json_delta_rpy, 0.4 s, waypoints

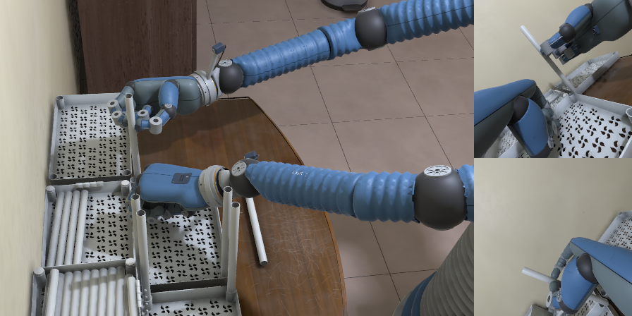R 993 -212 888, 42 91 0, 90 -42 -8, 0, tips 28 56 175, 33 90 179, 11 72 101, -19 69 90. L 964 -107 703, 33 -15 -93, -87 34 -36, 0, tips 37 -70 129, 35 -73 197, 10 -70 120, -18 -65 106. Camera 989 1123 1978, -13 -73 -67, -99 15 4

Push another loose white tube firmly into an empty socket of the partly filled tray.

{"right": {"position": {"x": 0.1, "y": -1.3, "z": 1.7}, "rotation": {"roll": 0.1, "pitch": 0.0, "yaw": 0.0}, "thumb": {"thumb_x": 2.2, "thumb_y": 13.9, "thumb_z": -6.0}, "index": {"index_x": 3.1, "index_y": -14.5, "index_z": -8.0}, "middle": {"middle_x": 0.0, "middle_y": 0.1, "middle_z": 0.4}, "ring": {"ring_x": 0.0, "ring_y": -0.8, "ring_z": 0.3}}, "left": {"position": {"x": -8.3, "y": -1.1, "z": -18.7}, "rotation": {"roll": 1.2, "pitch": 1.1, "yaw": -0.4}, "thumb": {"thumb_x": 0.5, "thumb_y": -0.2, "thumb_z": -0.3}, "index": {"index_x": 0.9, "index_y": 16.4, "index_z": -7.5}, "middle": {"middle_x": 0.2, "middle_y": 0.3, "middle_z": -0.4}, "ring": {"ring_x": 0.0, "ring_y": 0.0, "ring_z": -0.1}}}
